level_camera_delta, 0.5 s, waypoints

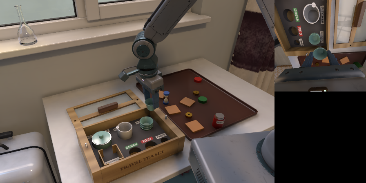R 46 467 648, 12 99 8, -49 -1 87, 48. Base. Camera 594, -1 55 84, 100 1 0

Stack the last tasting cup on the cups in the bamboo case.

R481506465500505500490 B500500500
